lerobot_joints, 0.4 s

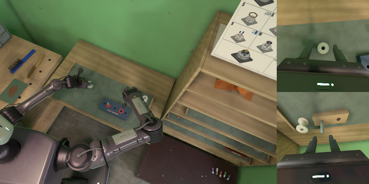R joints 87 63 -120 94 -33 -28 -48, 572 -391 115, 52 -17 -84, 32 95 0, 36. L joints 31 9 -45 76 -26 -54 -133, 608 -37 96, 53 -26 -81, -44 -90 0, 62. Torso joints 892. Base. Camera 42 -389 1282, 42 -2 -91, 13 -99 8
{"right_j1.pos": 87.3, "right_j2.pos": 62.8, "right_j3.pos": -120.3, "right_j4.pos": 93.8, "right_j5.pos": -33.2, "right_j6.pos": -27.6, "right_j7.pos": -47.9, "right_grip.pos": 33, "left_j1.pos": 30.6, "left_j2.pos": 9.0, "left_j3.pos": -44.7, "left_j4.pos": 75.8, "left_j5.pos": -25.8, "left_j6.pos": -53.9, "left_j7.pos": -133.3, "left_grip.pos": 56, "t1.pos": 891.6, "forward.pos": 0.0, "left.pos": 0.0, "turn_left.pos": 0.0}

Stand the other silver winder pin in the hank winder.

{"right_j1.pos": 82.8, "right_j2.pos": 58.9, "right_j3.pos": -120.7, "right_j4.pos": 87.9, "right_j5.pos": -28.4, "right_j6.pos": -26.2, "right_j7.pos": -48.8, "right_grip.pos": 33, "left_j1.pos": 30.6, "left_j2.pos": 9.0, "left_j3.pos": -44.7, "left_j4.pos": 75.7, "left_j5.pos": -25.8, "left_j6.pos": -53.9, "left_j7.pos": -133.3, "left_grip.pos": 56, "t1.pos": 891.7, "forward.pos": 0.2, "left.pos": 0.0, "turn_left.pos": 0.0}
